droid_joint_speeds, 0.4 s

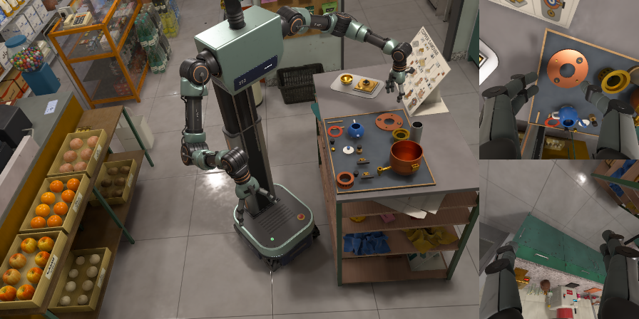R joints 14 28 109 28 -104 -81, 521 -349 1143, 29 0 -96, 0 100 0, 126, tips 0 -75 146, 12 74 147, -12 74 147. L joints -9 64 75 68 -76 142, 361 617 1022, -2 -3 -100, 91 -40 -1, 65, tips 0 42 146, 12 -41 147, -12 -40 147. Torso joints 945. Base. Camera 1287 -719 2268, -64 30 -70, 58 79 -19

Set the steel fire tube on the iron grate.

[0.00, 0.00, 0.01, 0.00, 0.00, 0.00, 0.00, 0.000, 0.000, 0.000, 0.000, 0.000, 0.000, 0.000, 0.000, 0.000, 0.93, -0.64, -0.05, -0.86, -0.72, 0.34, 0.48, 0.000, 0.000, 0.000, 0.000, 0.000, 0.000, 0.000, 0.000, 0.000, 0.000, 0.000, 0.000, 0.000]
